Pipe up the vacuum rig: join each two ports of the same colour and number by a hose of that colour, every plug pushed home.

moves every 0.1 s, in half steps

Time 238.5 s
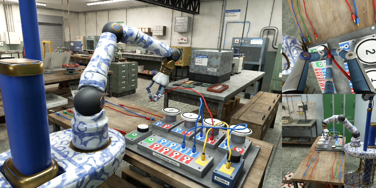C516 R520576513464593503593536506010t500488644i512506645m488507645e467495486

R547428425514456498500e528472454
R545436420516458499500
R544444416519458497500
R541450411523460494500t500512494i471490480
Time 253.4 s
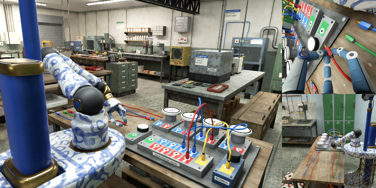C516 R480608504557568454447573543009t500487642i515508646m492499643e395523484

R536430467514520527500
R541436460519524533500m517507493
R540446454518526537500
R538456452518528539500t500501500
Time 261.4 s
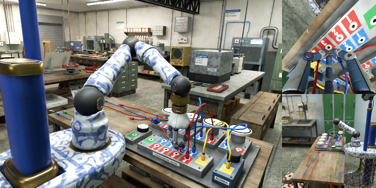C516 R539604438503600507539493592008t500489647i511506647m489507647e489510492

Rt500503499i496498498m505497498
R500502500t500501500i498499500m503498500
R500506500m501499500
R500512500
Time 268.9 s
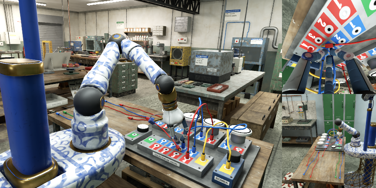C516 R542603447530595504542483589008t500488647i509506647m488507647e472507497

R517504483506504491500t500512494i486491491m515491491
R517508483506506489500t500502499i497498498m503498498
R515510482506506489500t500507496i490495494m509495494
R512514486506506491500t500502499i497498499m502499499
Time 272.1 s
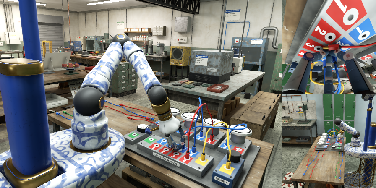C516 R541611446539592507545474586004t500490647i509505646m492504647e476507495

R502488500495492505500t500492500i512504501m493505500
R500484502492488511500t500488500i512507500m489506500
R499482504491484515500i507505500m491505500
R497484506490482514500e493502505
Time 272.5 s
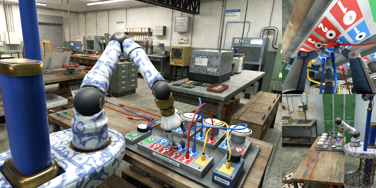C516 R541607446531595505538482591027t500479647i520510647m482510647e474506495

R497486506489482516500i500501500
R495488507489482516500
R495490505489482516500
R493490505489482516500
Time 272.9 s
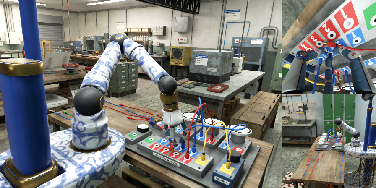C516 R539605447519598501527494596029t500478647i519511647m480509647e474507496

R495490507489482516500m501502500
R494490509487480516500m502503500
R492492511487480518500
R492494511489482518500m503505500e500518514
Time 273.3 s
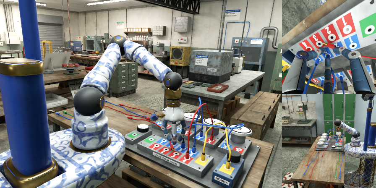C516 R538603448507600493514505599029t500478647i519511647m478508647e473509498

R492498509491482515500e502518512
R494500509492484513500m504506499e501514508
R495502507494488509500m504507499e501508506
R497504504497494506500m501502500
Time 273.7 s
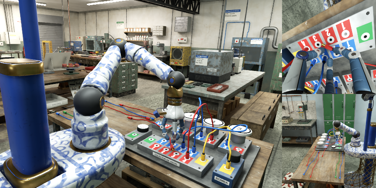C516 R536603450500599489504511599029t500478647i519511647m483514646e473512500

Rm499498501
hold
hold
hold
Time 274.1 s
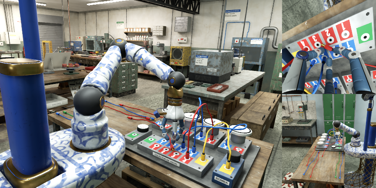C516 R536604450499599489504511599028t500478647i519511647m481512647e474513500

hold
hold
R501506496500498500500
R499510494
R499514492500496500500
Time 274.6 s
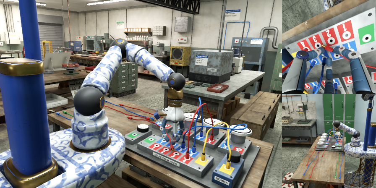C516 R536605449499599489503511599028t500478647i519511647m481512647e475513500

R501514492500494498500
R501516494500492498500
R499518496500492500500
R498518498
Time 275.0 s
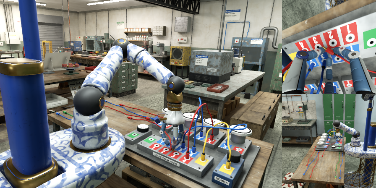C516 R536609448500599489498511599028t500478647i519511647m481512647e476513500

R500516498
R500514500
R500512500
R500508500
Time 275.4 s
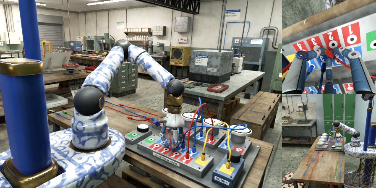C516 R536611448500599488498512599029t500477647i519511647m481512647e478514500

R500506500
hold
Rm499499500
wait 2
R500504502i495497500m504497500
R500502502
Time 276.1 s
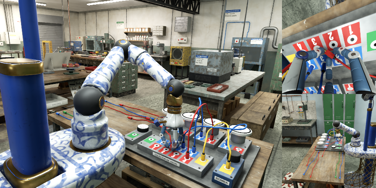C516 R536611448500599488498512599026t500477647i517510647m483510647e478514500

Rm505497500
Ri495497500m505497500
Ri499500500m505497500
Rt500502499i497499498m503499498
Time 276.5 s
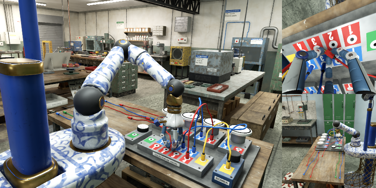C516 R536611448500599488498512599021t500477647i515508647m486508648e478514500

Rt500504498i495498497m504498497
R500502500498500500500e497510508
R499500504484500499500t500504499e477532527
R499500508468500499500i496497498
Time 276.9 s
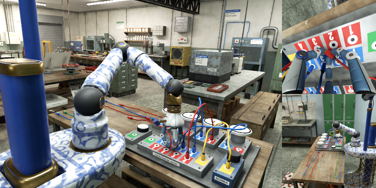C516 R536611448501598481498519598019t500479646i514508646m486507646e476516502

R499500508454500498500
R501498508445500499500e437610561
R501500508441500499500i495499498m504498498e439624553
R501500508441500499500e449626538
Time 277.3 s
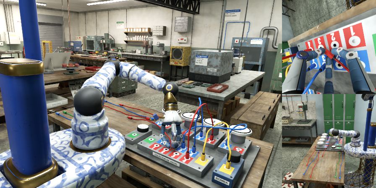C516 R536611449502583444498556583019t500480646i514507646m486507646e463537514

R499502508447500499500e460612524
R499502506458500499500e474590512
R500502502476500500500m504499499
R500500500
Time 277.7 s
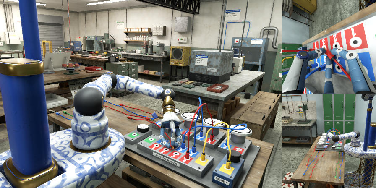C516 R536610449502566425498575566017t500480646i513507646m486506646e457556517

Ri496498499
R500500500500500500500
Rt500502499i495498498m506498497
R500496500t500507497i489495494m512495494
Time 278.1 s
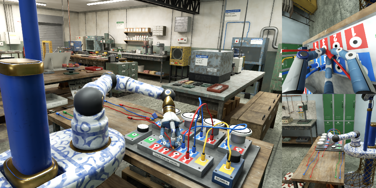C516 R536610449502566425498575566016t500481645i513507646m487506646e457556517

R500492500t500511495i483491490m518491490
R500486500t500510495i482491489m518491489
R500482498
R500478498i482493490m517493490
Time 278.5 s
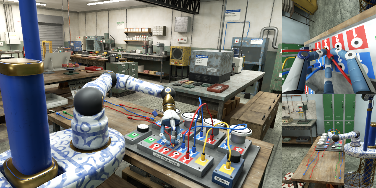C516 R536607449502566425498575566011t500485644i512505645m488504645e457554517

R500476500t500507497
R500484500i482494490m518494490
R500494500
hold
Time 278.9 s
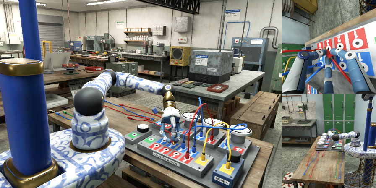C516 R536605449502566425498575566011t500485644i512505645m488504645e457552517

hold
hold
Re509450493
Re521402483
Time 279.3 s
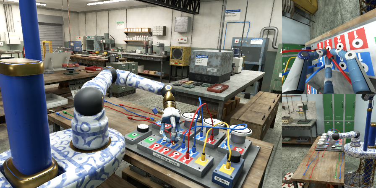C516 R536605449501566425498575566011t500485644i512505645m488504645e458549516

Ri481495490e529382472
R500498500500500500500m518495490e532388465
Re537396457
Rm519495489e540408452
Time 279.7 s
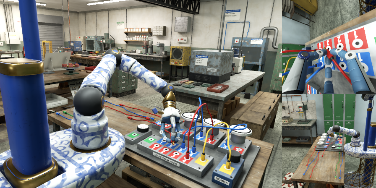C516 R536605449502566425498575566011t500485644i512505645m488505645e464525509

Re545416447
Re548424441
Re551432437
Ri481495489e553440436
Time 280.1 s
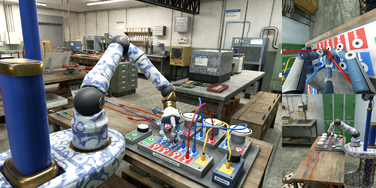C516 R536605449502566425498575566011t500485644i512505645m489505645e474509497

Re553450436
Re553458434
R498498500t500506497m519495489e554466432
Re546474441
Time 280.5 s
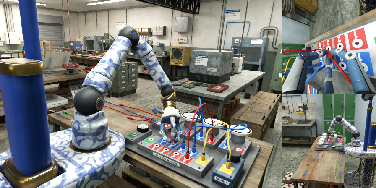C516 R536605449502566425498575566011t500485644i512505645m488505645e485500484

R500500500
Ri480495489
R500500502m520495489
hold
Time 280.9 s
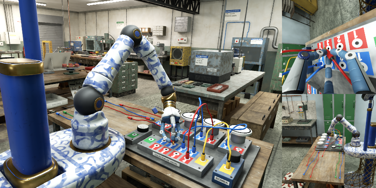C516 R536605449502566425498575566011t500485644i512506645m488505645e488498480

hold
R498498500504502501500t500508496i477493486m523493486
R494496499508502499500t500513493i472490481m528490480
R490490498516504499500i472490480
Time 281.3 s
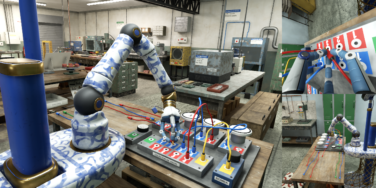C516 R535604449501569428499572569010t500486643i512506645m489505645e488497478

R484486497524506500500i471490480
R479482494535510500500m529490480
R477480492541512499500m529490479
R477478490547514498500
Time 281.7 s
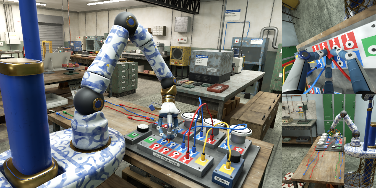C516 R531601449497586448505552585010t500487643i511506645m489505645e483487466

R480480487549514498500t500511494
R485484481549514496500i471489479
R491488480549514496500
R498492477550514494500
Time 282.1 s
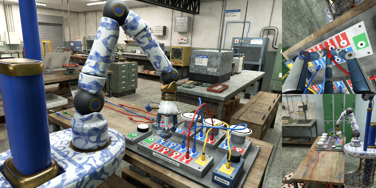C516 R528599446497598482516518597010t500487643i511506645m489505645e476479447

R504496476550514492500
R508500475548514490500
R514504476548514490500t500510495
R520510477549514488500m530490478
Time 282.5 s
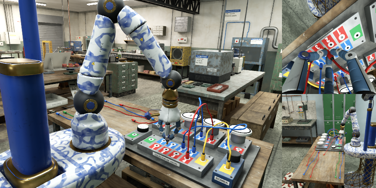C516 R530599442504598517526482595010t500487643i511506645m489505645e473477437

R524514480549514486500
R527516482547514485500i470490479
R527516484543512485500
R524516488535510485500
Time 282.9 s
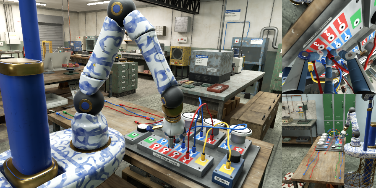C516 R536602439517587546531451581010t500487643i511506645m489505645e483480430

R520514491529508486500
R515508496520506491500i470490478
R509504497513504494500t500515492i474486481m526486481
R504502501
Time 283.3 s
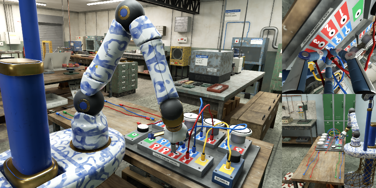C516 R539604438524579556531439573009t500487643i512505645m489505645e490483425

hold
R500500500
Ri473487481
hold
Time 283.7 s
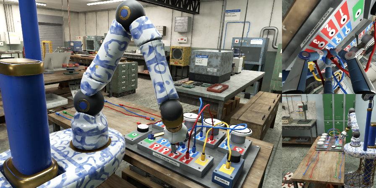C516 R539604438524579556531439573009t500486643i512505645m489504645e490483424

hold
hold
hold
hold
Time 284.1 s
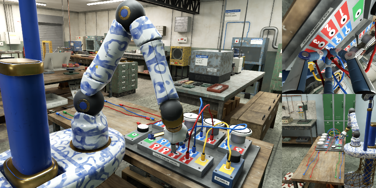C516 R539604438524579556531439573009t500486643i512505645m489504645e490483424

hold
hold
hold
hold
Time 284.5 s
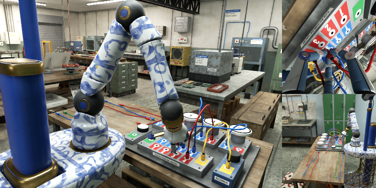C516 R539604438524579556531439573009t500486643i512504645m489504645e490483424

hold
hold
hold
hold
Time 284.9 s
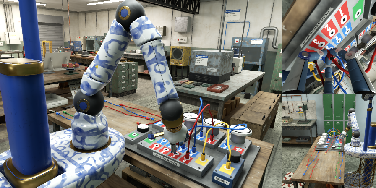C516 R539604438524579556531439573009t500486643i512504645m489504645e490483424

hold
hold
hold
hold
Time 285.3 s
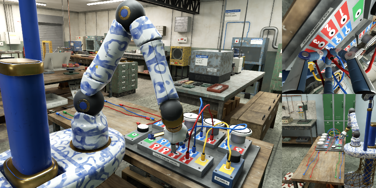C516 R539604438524579556531439573009t500486643i512504645m489504645e490483424

hold
hold
hold
hold
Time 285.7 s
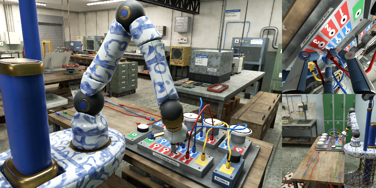C516 R539604438524579556531439573009t500486643i512504645m489504645e490483424

hold
hold
hold
hold
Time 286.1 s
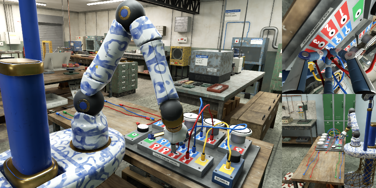C516 R539604438524579556531439573009t500486643i512504645m489504645e490483424

hold
hold
R500502500497500504500
R498506500497500506500
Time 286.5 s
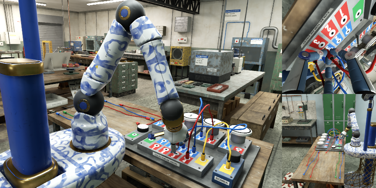C516 R539604438523580555532440574009t500486643i512504645m489504645e490483425

R500508500497500506500
R500510500497500506500
R500512500497500504500
R500512500
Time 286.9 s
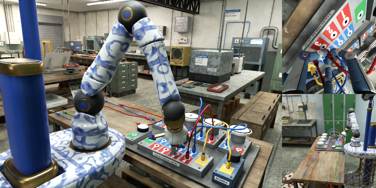C516 R539607438520582554533443575009t500486643i512504645m489504645e492484425

R500512500500500502500
R500512500
R500510500
R500506500
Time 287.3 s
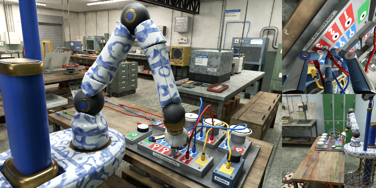C516 R539609438520582554534443575009t500487643i512505645m489504645e494485425

hold
hold
hold
hold
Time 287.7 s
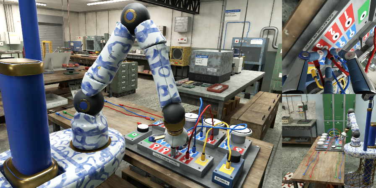C516 R539609438520582554534443575009t500487643i512505645m489504645e494486425

hold
hold
R500508500491500503500t500519489i469484476m531484476
R500512502483500507500t500526482i462480464m537481464
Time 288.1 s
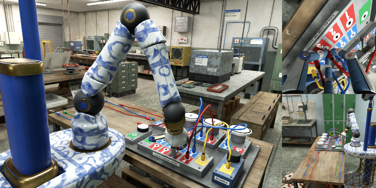C516 R539610438519584550534446577009t500488643i511505645m489505645e494485425

R499514504476500508500t500526481i462480462m538480462
R499518504476500510500i461479462
R500516502476500510500t500525482m538479463
R500520502478500509500
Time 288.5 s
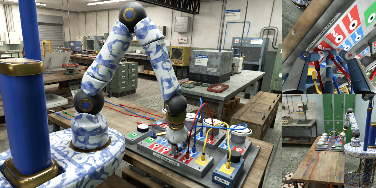C516 R539611438514592536537461584007t500490641i511506645m490506644e492484431

R500522500485500506500
R500526500
hold
Rt500521485
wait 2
R500524502
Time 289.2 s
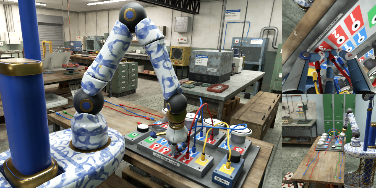C516 R539612438513594533538465586006t500492640i511507645m491508644e492484433

R500528502
R500528502
hold
hold
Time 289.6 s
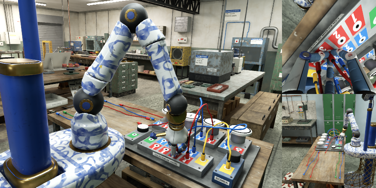C516 R539613438512594533538465586006t500492639i511507645m491509644e493484433

hold
hold
R500508500t500520487i462478464m536476464
R498496498t500512494i472483478m526481478
R498490498t500497503i492495495m506493495
